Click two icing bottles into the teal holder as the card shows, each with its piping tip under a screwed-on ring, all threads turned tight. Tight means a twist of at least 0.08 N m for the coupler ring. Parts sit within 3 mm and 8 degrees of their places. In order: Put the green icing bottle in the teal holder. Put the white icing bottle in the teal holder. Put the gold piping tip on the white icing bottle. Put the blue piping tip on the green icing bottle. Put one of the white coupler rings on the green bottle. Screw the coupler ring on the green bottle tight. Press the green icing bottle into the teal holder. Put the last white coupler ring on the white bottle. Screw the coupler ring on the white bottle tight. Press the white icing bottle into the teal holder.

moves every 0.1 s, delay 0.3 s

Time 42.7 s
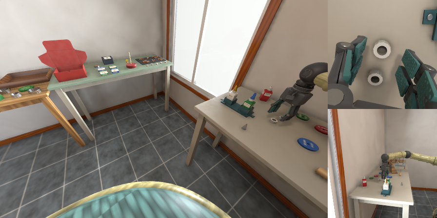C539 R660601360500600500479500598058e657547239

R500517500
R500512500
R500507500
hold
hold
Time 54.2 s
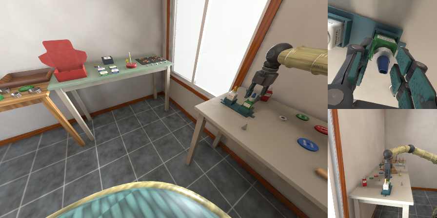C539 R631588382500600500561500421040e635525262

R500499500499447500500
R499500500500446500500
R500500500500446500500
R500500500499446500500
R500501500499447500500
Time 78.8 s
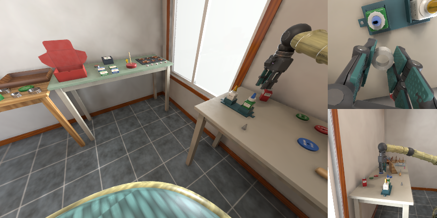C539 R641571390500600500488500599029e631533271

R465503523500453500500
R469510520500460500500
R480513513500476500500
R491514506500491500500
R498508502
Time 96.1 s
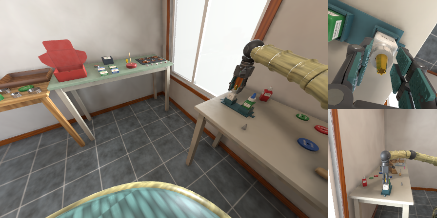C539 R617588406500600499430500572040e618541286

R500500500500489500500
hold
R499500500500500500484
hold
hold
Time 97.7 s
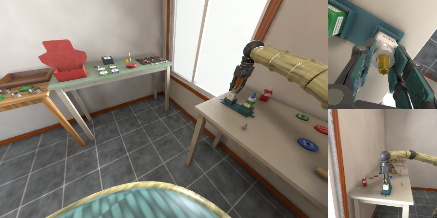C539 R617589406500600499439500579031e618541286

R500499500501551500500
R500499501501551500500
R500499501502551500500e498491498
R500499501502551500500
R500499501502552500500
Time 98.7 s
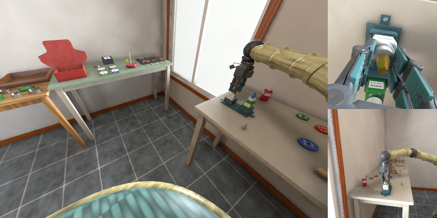C539 R617588406500600498595501530031e615535286

R500499500501553500500
R500499501501553500500e494489500
R500498501501554499500
R500498500501554499500
R500498500501554500500
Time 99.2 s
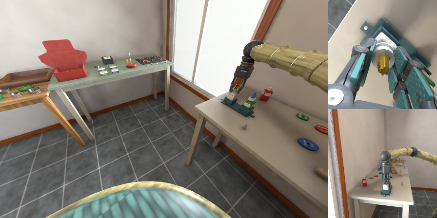C539 R617589406500600499577500436031e613531286

R500498500502554500500
R500498501502554500500
R500498501501554500500
R501499500501554500500
R500499501501554500500
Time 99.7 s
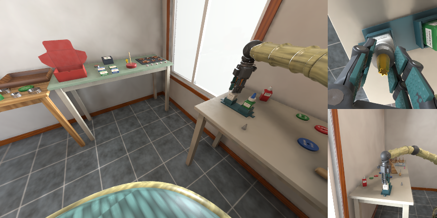C539 R617589406500600499488499401031e610527286

R500499501501546499527
R500499501500526499500
hold
hold
hold
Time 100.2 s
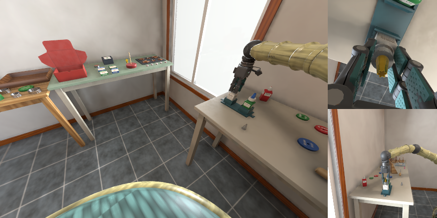C539 R617589406500600499416500445037e607523286

hold
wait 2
R500506500
R500513500
R500519500
R500519500
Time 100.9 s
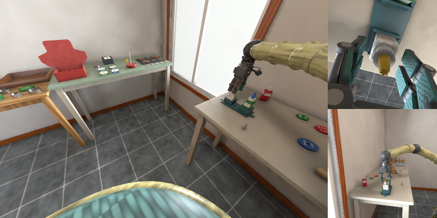C539 R617589406500600499414500448058e606522287

R500515500
R500510500e500501500
R500506499e499499500
hold
hold
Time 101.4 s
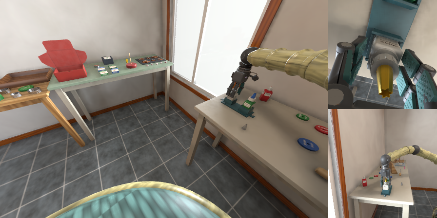C539 R617597406500600499414500448058e608525287

R500499500500500500478
hold
hold
hold
hold
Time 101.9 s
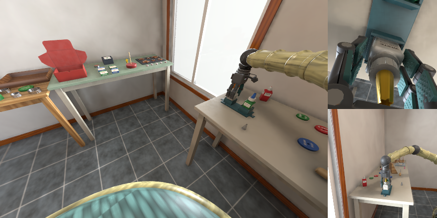C539 R617599406500600499414500448052e608525287

R500505501
R500509500501500500490
R500513500
R500516501
hold
hold
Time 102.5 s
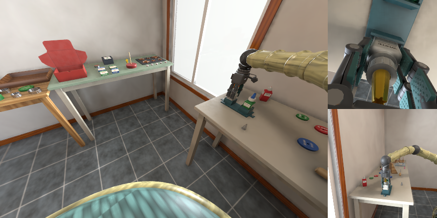C539 R617599406500600500414500448044e608525287

hold
R501507502
R501500502
R501498501
hold
hold
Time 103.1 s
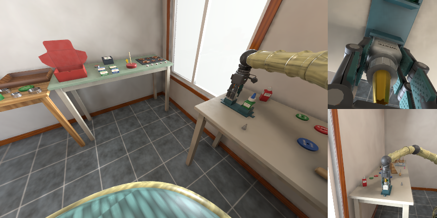C539 R617599406500600500414501448043e608525287

hold
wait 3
R501498502499500501516
hold
hold
hold
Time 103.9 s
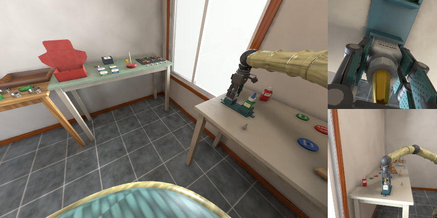C539 R617599406500600500414500448044e608524286

hold
hold
R500491499
R499479499
R499465498
R498457497500499499500
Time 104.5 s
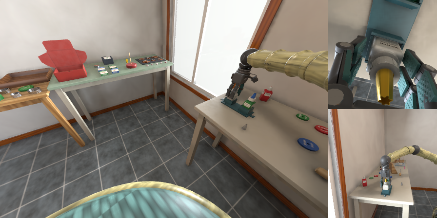C539 R617598406500600500414499448060e608525287

R498459494502496498500
R497466491505493497510
R497472488507490495500
R496476487509488494519
R495479486509487494500
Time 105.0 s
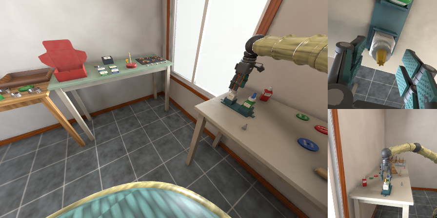C539 R617581405501600501416501446060e606517284

R495481484509486494510
R494484483510486494500
R494485482510486494510
R493486480509487494500
R493487480509487495500
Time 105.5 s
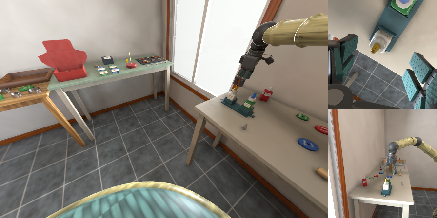C539 R614569398510598518431519431089e611500267

R493490482507489496500
R495493486505493497500
R497497493502496499500
hold
R500500501500500500500
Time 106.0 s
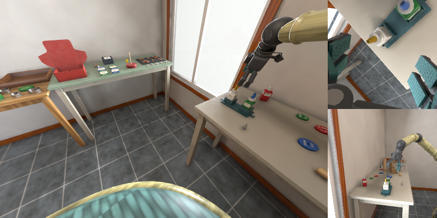C539 R611561388514592537452539421099e618489248

hold
hold
hold
hold
R500500500
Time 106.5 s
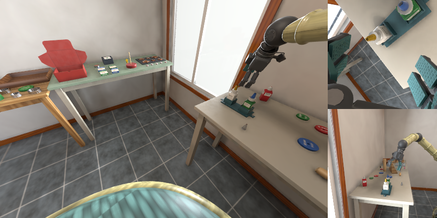C539 R610561386514591540455541421099e619488245

hold
hold
hold
hold
hold
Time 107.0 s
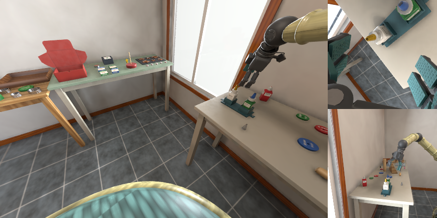C539 R610561386514591540455541421099e619488245

hold
hold
hold
hold
hold
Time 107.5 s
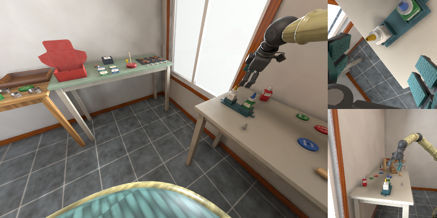C539 R610561386514591540455541421099e619488245

done
